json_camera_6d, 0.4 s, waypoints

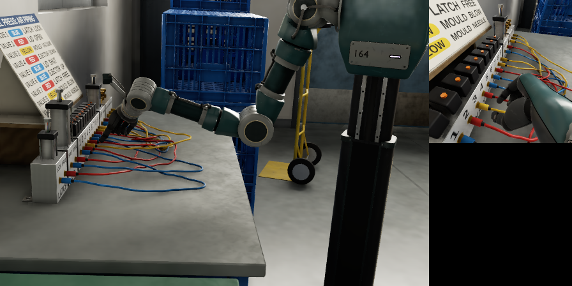R -329 -19 1474, -61 77 20, -3 -27 96, 8, tips 15 30 125, 15 63 126, 6 43 74, -10 40 66, -21 39 59. Base. Camera 492, 5 -96 -28
{"arm": {"position": [-0.329, -0.019, 1.474], "rotation": [-0.793, -0.579, -0.188, -0.029, -0.273, 0.962], "gripper": 0.008, "thumb": [0.015, 0.030, 0.125], "index": [0.015, 0.063, 0.126], "middle": [0.006, 0.043, 0.074], "ring": [-0.010, 0.040, 0.066], "little": [-0.021, 0.039, 0.059]}, "base": [0.000, 0.000, 0.000]}

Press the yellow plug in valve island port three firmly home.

{"arm": {"position": [-0.335, 0.006, 1.483], "rotation": [-0.793, -0.580, -0.188, -0.028, -0.273, 0.962], "gripper": 0.008, "thumb": [0.015, 0.030, 0.125], "index": [0.015, 0.063, 0.126], "middle": [0.006, 0.043, 0.074], "ring": [-0.010, 0.040, 0.066], "little": [-0.021, 0.039, 0.059]}, "base": [0.000, 0.000, 0.000]}
